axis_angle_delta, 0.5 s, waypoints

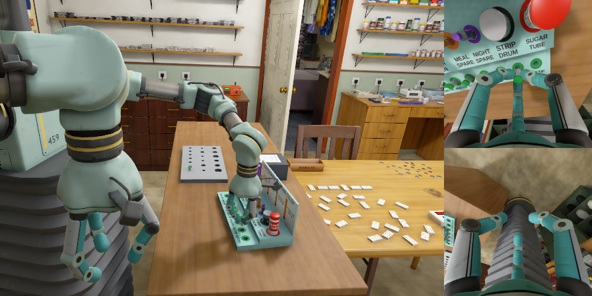R 391 -323 302, 1 0 -100, -95 -32 -1, 43, tips 0 -29 147, 26 15 147, -25 15 146. L 537 150 61, 0 -1 -100, 61 -79 0, 9, tips 0 13 146, 11 -7 145, -10 -6 145. Base. Camera 579 -617 592, -14 92 -37, 98 17 4

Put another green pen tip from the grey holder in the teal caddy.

right position: 0.0 0.0 0.0; rotation: -0.99 -0.12 -0.04 0.1; gripper: 4.3; thumb: 0.0 0.0 0.0; index: 0.0 0.0 0.0; middle: 0.0 0.0 0.0
left position: -0.1 -0.1 -1.3; rotation: 0.09 -1.00 -0.01 2.8; gripper: 0.0; thumb: 0.0 -0.5 -0.2; index: -0.6 0.5 -0.4; middle: 0.5 0.4 -0.3
base: 0.0 0.0 0.0
